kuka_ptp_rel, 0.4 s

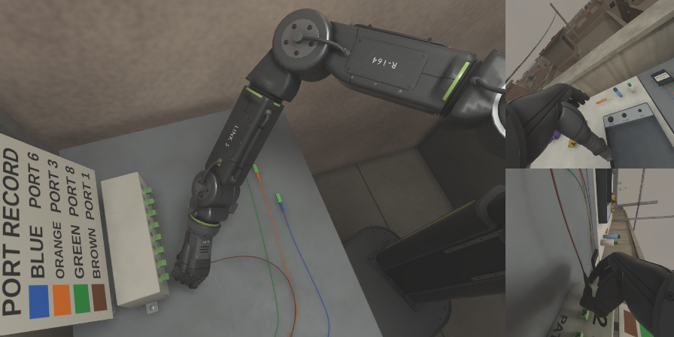R joints 61 74 -99 89 15 9 5, 531 -397 49, 65 -20 -73, 35 93 5, 1, tips 14 29 90, 16 47 91, 5 37 55, -9 36 49, -18 34 45. L joints 148 29 -121 102 105 -67 65, 508 91 475, 0 0 -100, -100 0 0, 81, tips 13 10 103, 18 -89 104, 3 -90 105, -11 -90 102, -24 -88 86. Torso joints 763. Base. Camera 495 -247 744, -30 -32 -90, -79 62 4

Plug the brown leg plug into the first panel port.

R: PTP_REL {A1 2.53, A2 -0.71, A3 -2.88, A4 -1.32, A5 -0.90, A6 1.07, A7 2.84}
R: GRIP(0.0)
